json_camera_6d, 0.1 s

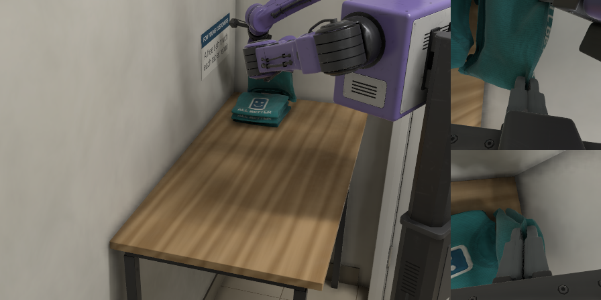R 104 -330 2123, -2 42 91, 25 -88 41, 6. L 208 -301 2065, 7 -1 100, 15 -99 -2, 4. Base. Camera 842, 1 -90 -45
{"right": {"position": [0.104, -0.330, 2.123], "rotation": [-0.968, -0.234, 0.086, 0.248, -0.876, 0.414], "gripper": 0.006}, "left": {"position": [0.208, -0.301, 2.065], "rotation": [-0.986, -0.148, 0.070, 0.148, -0.989, -0.016], "gripper": 0.004}, "base": [0.000, 0.000, 0.000]}

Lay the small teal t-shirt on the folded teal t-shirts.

{"right": {"position": [0.098, -0.314, 2.114], "rotation": [-0.967, -0.238, 0.086, 0.252, -0.870, 0.424], "gripper": 0.007}, "left": {"position": [0.203, -0.285, 2.056], "rotation": [-0.986, -0.154, 0.060, 0.155, -0.988, 0.007], "gripper": 0.000}, "base": [0.000, 0.000, 0.000]}
